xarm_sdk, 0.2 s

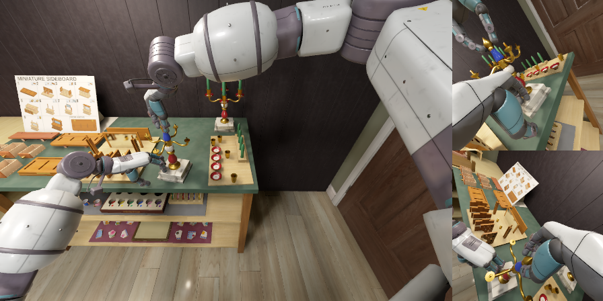R 794 -45 247, -1 -1 -100, 97 23 -1, 23, tips 21 36 153, 34 80 155, 8 80 154. L 770 40 42, 13 -34 -93, -30 88 -36, 61, tips 22 -17 153, 30 -99 155, 6 -99 154. Base. Head -24 40. Camera 216 -36 565, 71 -32 -64, -41 -91 0
right.set_servo_cartesian([793.9, -44.6, 246.8, -179.5, 0.5, 103.2])
right.set_gripper_position(166)
right.move_thumb(21.4, 36.1, 153.1)
right.move_index(34.2, 79.7, 154.8)
right.move_middle(8.3, 79.9, 154.4)
left.set_servo_cartesian([769.7, 40.3, 42.3, -158.8, 0.8, -161.1])
left.set_gripper_position(437)
left.move_thumb(21.5, -17.3, 153.2)
left.move_index(29.7, -98.9, 154.9)
left.move_middle(5.9, -98.9, 154.1)
base.move(0.0, 0.0, 0.0)
head.move(-24.2, 39.5)

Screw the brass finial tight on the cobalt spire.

right.set_servo_cartesian([796.5, -44.9, 245.5, -179.9, -0.5, 121.8])
right.set_gripper_position(173)
right.move_thumb(21.4, 35.1, 153.1)
right.move_index(34.2, 79.8, 154.8)
right.move_middle(9.2, 80.0, 154.3)
left.set_servo_cartesian([769.2, 40.8, 26.0, -161.3, -0.2, -161.3])
left.set_gripper_position(412)
left.move_thumb(21.5, -16.7, 153.2)
left.move_index(29.7, -98.7, 154.9)
left.move_middle(6.7, -91.7, 155.5)
